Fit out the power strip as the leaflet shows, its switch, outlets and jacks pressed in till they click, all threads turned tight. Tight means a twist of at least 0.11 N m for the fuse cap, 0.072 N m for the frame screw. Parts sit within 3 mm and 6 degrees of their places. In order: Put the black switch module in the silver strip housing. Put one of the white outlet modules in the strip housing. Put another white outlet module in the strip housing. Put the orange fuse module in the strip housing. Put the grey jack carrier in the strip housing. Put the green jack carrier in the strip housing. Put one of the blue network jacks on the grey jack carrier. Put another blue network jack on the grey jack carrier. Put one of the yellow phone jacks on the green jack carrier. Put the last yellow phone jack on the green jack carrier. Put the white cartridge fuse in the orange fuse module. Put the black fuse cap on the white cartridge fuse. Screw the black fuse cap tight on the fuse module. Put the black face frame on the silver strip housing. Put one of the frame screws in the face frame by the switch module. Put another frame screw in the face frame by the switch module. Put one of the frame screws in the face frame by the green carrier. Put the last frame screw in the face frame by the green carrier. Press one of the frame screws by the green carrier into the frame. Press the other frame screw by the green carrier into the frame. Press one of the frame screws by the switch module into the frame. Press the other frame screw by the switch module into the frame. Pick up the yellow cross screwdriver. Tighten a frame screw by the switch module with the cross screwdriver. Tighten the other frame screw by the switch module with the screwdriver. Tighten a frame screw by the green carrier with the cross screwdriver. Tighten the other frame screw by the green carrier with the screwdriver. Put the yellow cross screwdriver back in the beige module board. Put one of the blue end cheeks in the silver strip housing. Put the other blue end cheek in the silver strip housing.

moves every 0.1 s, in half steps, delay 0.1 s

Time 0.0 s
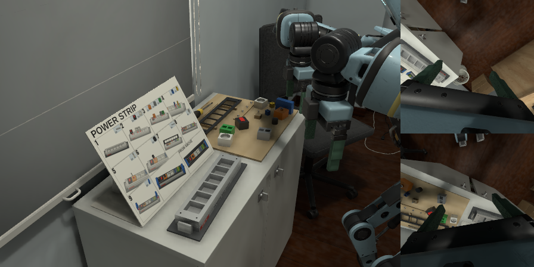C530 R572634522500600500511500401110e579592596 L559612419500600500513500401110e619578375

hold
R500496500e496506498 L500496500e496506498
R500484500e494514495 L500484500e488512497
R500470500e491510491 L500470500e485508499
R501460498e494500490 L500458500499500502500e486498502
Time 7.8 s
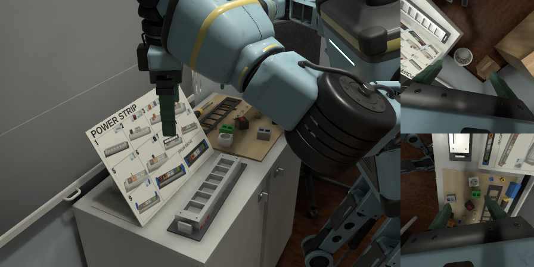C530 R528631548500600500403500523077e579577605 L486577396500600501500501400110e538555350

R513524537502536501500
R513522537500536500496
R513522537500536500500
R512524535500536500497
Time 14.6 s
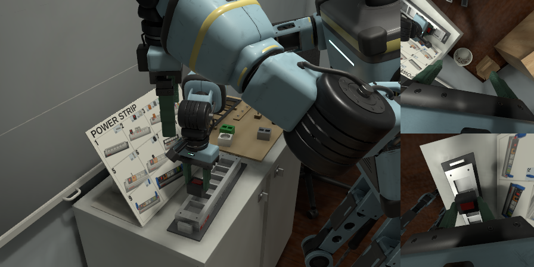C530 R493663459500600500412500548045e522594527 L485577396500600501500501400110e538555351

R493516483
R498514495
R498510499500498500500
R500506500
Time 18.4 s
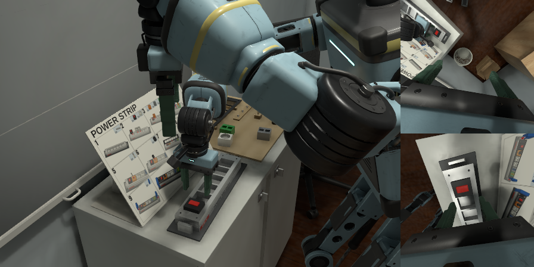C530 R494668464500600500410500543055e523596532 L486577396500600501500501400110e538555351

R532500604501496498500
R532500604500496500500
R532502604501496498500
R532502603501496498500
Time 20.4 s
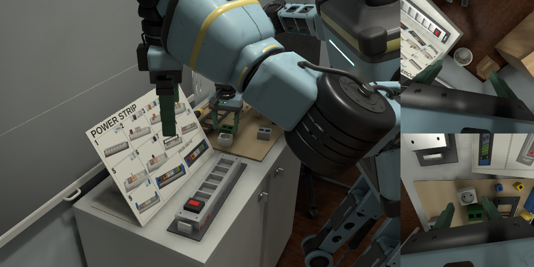C530 R520670548500600500405500532063e568586600 L486577396500600501500501400110e538555351

hold
R500520500502498501500e491502496
R500540500e486508491
R499542502
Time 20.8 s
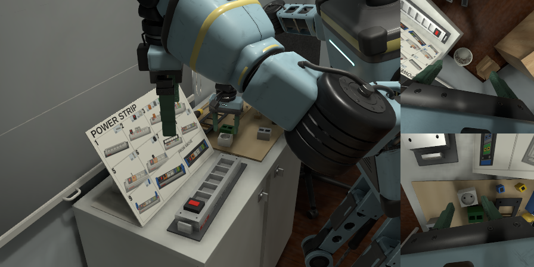C530 R520673548500600500405500532063e567586599 L486577396500600501500501400110e538555351

R499536502
R500522500
hold
hold
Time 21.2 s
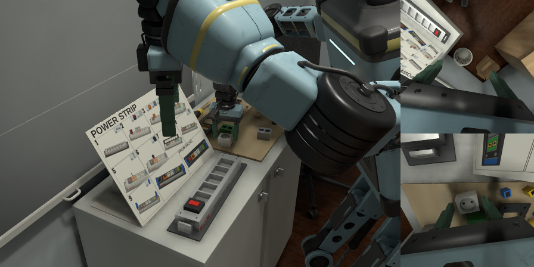C530 R520680548500600501405500532063e565589598 L485577396500600501500501400110e538555351

R500500500500500500460
R500500500500500500460
R500500500500500500460
R500500500500500500460
R500496500500500500490
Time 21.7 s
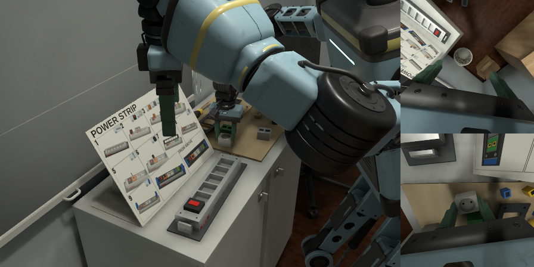C530 R520680548500600501405500532045e565589598 L486577396500600501500501400110e538555351

R500472500500500500490
R499446497500500500490
R495428482
R491426460500502500500
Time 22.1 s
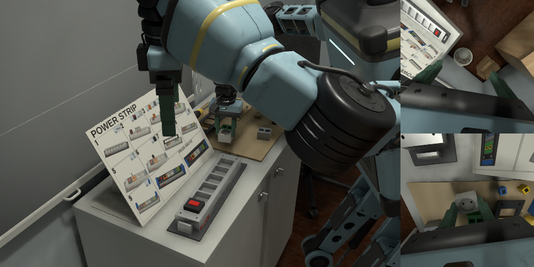C530 R520674548500600500405500532045e567587599 L485577396500600501500501400110e538555351

R481450429500504500500
R474484403501506498500e419506452
R472500393501506498500e410512438
R473500391500506500500e417514433
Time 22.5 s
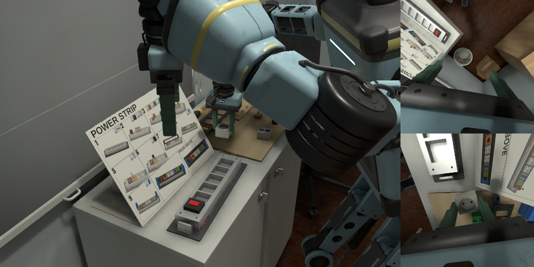C530 R516663533500600501406500534045e557586593 L486577396500600500500500400110e538555351

R474500394499506502500e424516427
R475500392499504502500e429516421
R473500391497504501500e436516416
R472500393498506499500e443514412
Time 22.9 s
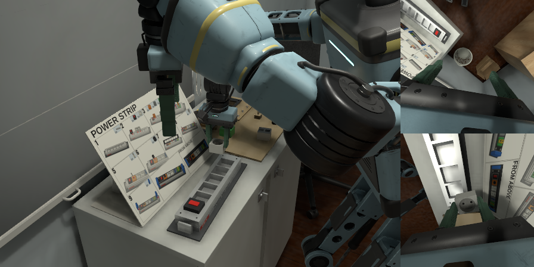C530 R510663509500600501408500538045e539589577 L486577396500600500500500400110e538555351

R474500394500506500500e448514406
R476502395499506502500e455512405
R478500409499506502500
R484504428
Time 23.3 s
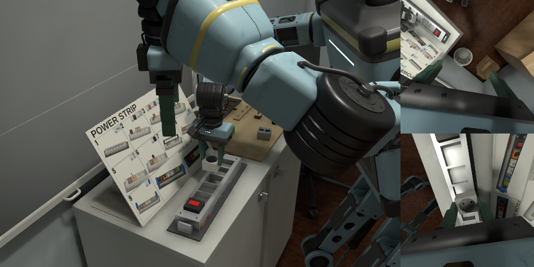C530 R504663486500600501409500542045e528592556 L485577396500600500500500400110e538555351

R489510455
R494516479
R496514494
R499508497500502500500
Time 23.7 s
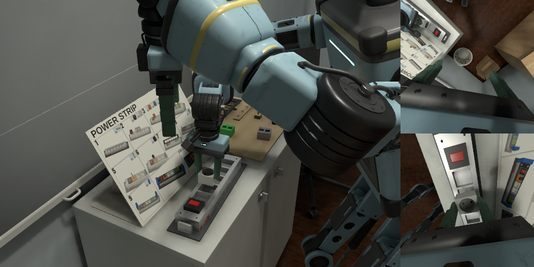C530 R502666475500600501410500544045e525594545 L486577396500600501500501400110e538555351

R500504500
R500504500500500500500
hold
hold
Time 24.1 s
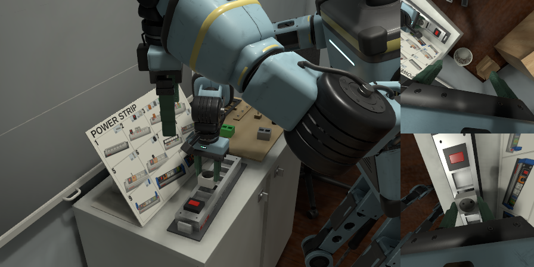C530 R501667475500600501410500544045e525595545 L486577396500600501500501400110e538555351

hold
R500510500
R500522500498500499500
R500524500
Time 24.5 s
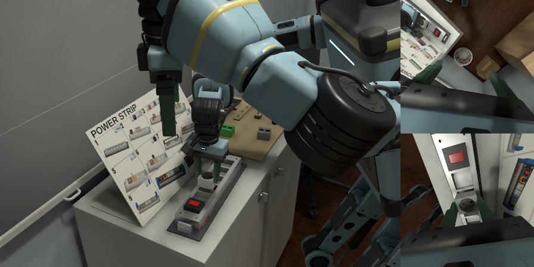C530 R501669475500600501410500544045e525595545 L486577396500600501500501400110e538555351

R500520500
R500522500
R500526500
R500530500
